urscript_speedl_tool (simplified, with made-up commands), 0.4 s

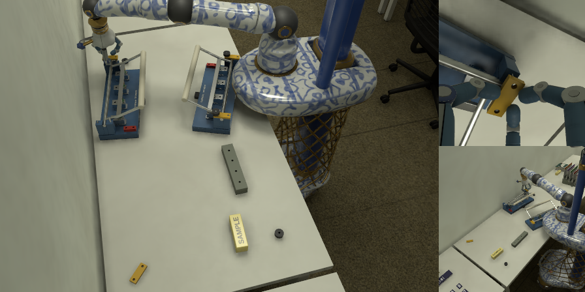R -439 1055 1289, -2 99 16, -9 -16 98, 22, tips 0 -24 133, 14 10 132, -13 10 132. Base. Camera 1158, 0 78 62, 100 0 0

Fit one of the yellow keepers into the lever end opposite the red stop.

speedl(in_tool([0.000, -0.005, 0.029, 0.00, 0.00, 0.00]), a=5)
rq_move(243)
set_thumb([0.000, 0.000, 0.000])
set_index([0.000, 0.000, 0.000])
set_middle([0.000, 0.000, 0.000])
set_base([0.000, 0.000, 0.000])
